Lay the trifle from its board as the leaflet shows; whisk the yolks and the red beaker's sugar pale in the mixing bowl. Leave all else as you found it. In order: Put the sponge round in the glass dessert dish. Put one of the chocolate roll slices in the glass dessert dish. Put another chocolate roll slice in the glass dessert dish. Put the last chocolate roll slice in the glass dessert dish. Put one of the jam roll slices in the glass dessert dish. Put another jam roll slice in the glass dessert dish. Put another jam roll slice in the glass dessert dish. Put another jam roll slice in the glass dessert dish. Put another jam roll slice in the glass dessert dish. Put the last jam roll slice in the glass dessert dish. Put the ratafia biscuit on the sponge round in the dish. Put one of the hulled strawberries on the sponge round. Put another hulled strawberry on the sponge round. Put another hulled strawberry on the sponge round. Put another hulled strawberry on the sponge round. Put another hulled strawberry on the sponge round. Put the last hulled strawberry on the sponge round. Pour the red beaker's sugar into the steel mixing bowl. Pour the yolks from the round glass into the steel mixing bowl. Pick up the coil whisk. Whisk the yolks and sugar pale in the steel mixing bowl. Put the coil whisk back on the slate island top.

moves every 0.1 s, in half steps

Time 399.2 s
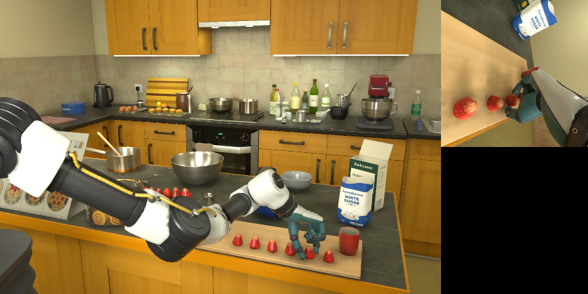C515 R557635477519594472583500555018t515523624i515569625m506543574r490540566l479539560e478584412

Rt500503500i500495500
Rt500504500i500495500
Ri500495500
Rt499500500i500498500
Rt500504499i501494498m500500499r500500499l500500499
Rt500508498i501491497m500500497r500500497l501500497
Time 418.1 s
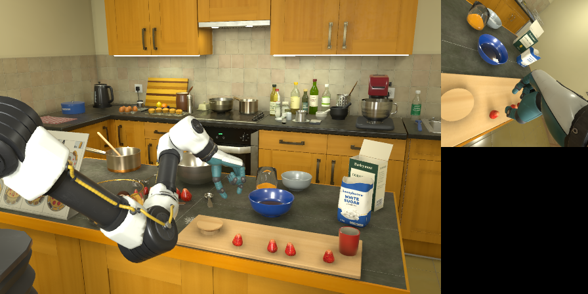C515 R509603502517598490586490550019t515523624i515571625m506544574r490540566l479539559e463593424

R611510439501524493500
R597512447501522493500
R574514458503516494500
R544512473503510494500
R518504487
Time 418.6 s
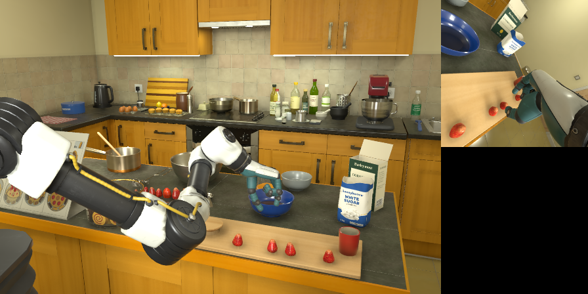C515 R531607491519597488592486536019t515523624i515571625m506544574r490540566l479539559e476586413

hold
hold
hold
hold
hold
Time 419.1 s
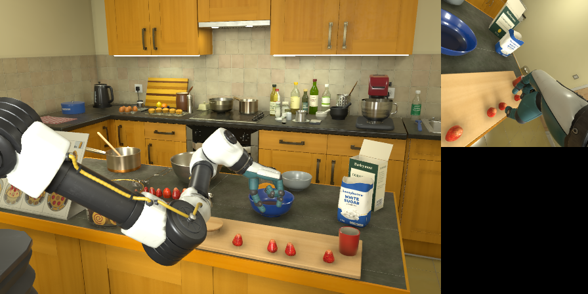C515 R533607490521597489593484534019t515523624i515571625m506544574r490540566l479539559e476586412

R499530493t500495500i500505500
R499566487
R502592482
R502594482
R502580484
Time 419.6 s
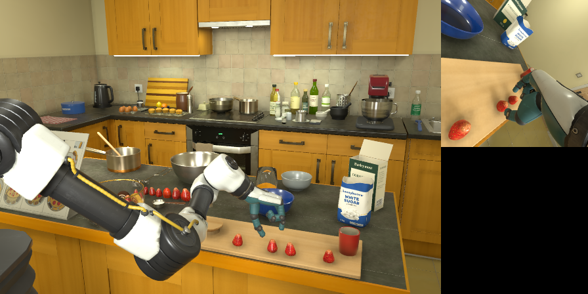C515 R533626487520597488593485534026t515518624i515576625m506544574r490540566l479539559e474591408

R499560487
R500538492500500500500
R499524496
R499512499
R499502499
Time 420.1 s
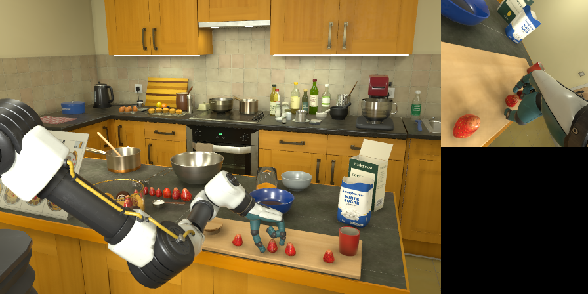C515 R534634485520597488593485534027t515518624i515576625m506544574r490540566l479539559e471594407

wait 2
Rt500499501
Rt500504500i500495500
Rt500505500
hold
Rt500504500i500495500
Rt500504500
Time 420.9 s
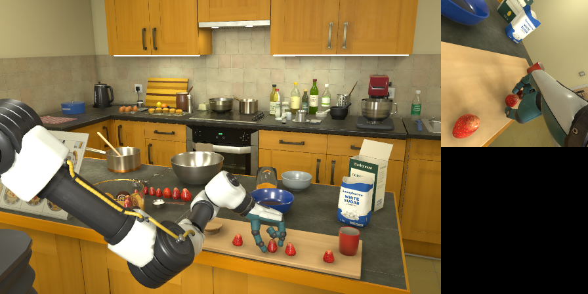C515 R534634485520597488593485534020t515522624i516571625m506544574r490540566l479539559e471594407

Ri500495500
Rt500504500i500495500
Rt500504500i500495500
Rt500504500i500497500
Rt500503499i500496499
Rt501507498i501492497m500500497r500500497l500501498
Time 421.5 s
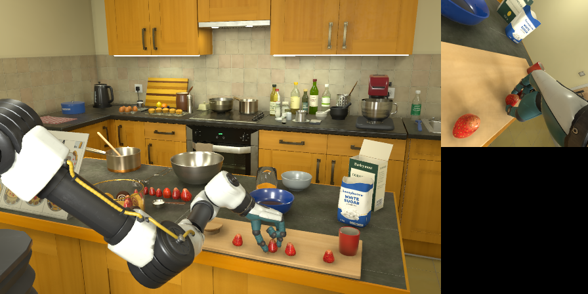C515 R534634485520597488593485534013t515526625i516566626m506544574r490540566l479539559e471594407

Rt501508498i501491497l501500497
R497492500t501509498i501491498m500500497r500500497l501501497
R496474501m500500497r500500497l501501498
R491452508500498500500m500500497r500500497l501500498
R474430522499492504500m500500497r500500497l500500498
